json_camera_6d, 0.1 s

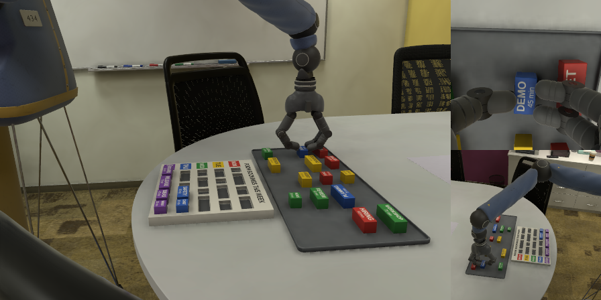R 231 -2 1122, 3 95 30, 100 -4 3, 18, tips 0 -22 158, 15 19 160, -15 19 160. Base. Camera 359, -3 -96 -29
{"arm": {"position": [0.231, -0.002, 1.122], "rotation": [-0.039, -0.301, 0.953, 0.999, -0.037, 0.029], "gripper": 0.018, "thumb": [0.000, -0.022, 0.158], "index": [0.015, 0.019, 0.160], "middle": [-0.015, 0.019, 0.160]}, "base": [0.000, 0.000, 0.000]}

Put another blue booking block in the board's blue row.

{"arm": {"position": [0.230, -0.003, 1.122], "rotation": [-0.039, -0.301, 0.953, 0.999, -0.036, 0.029], "gripper": 0.003, "thumb": [0.000, -0.020, 0.158], "index": [0.015, 0.017, 0.159], "middle": [-0.015, 0.016, 0.159]}, "base": [0.000, 0.000, 0.000]}
